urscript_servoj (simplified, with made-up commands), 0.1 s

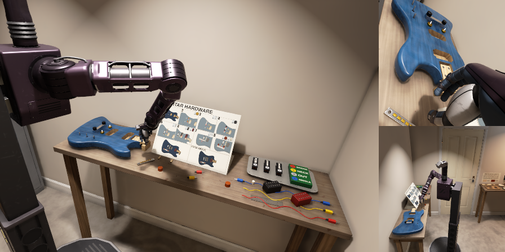R joints 99 42 -147 111 49 -4 28, 407 -116 120, 0 0 -100, 34 94 0, 22, tips 13 22 104, 20 57 106, 5 57 105, -8 34 56, -18 33 50. Torso joints 837. Base. Camera -199 -804 657, 73 52 -44, 60 -79 7
servoj([1.7258, 0.7391, -2.5633, 1.9423, 0.8590, -0.0670, 0.4807])
rq_move(184)
set_thumb([0.013, 0.022, 0.104])
set_index([0.020, 0.057, 0.106])
set_middle([0.005, 0.057, 0.105])
set_ring([-0.008, 0.034, 0.056])
set_little([-0.018, 0.033, 0.050])
set_torso([0.837])
set_base([0.000, 0.000, 0.0000])

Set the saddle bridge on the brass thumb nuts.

servoj([1.7267, 0.7360, -2.5644, 1.9403, 0.8606, -0.0663, 0.4818])
set_index([0.021, 0.057, 0.105])
set_little([-0.017, 0.033, 0.051])
set_base([-0.002, 0.000, -0.0241])
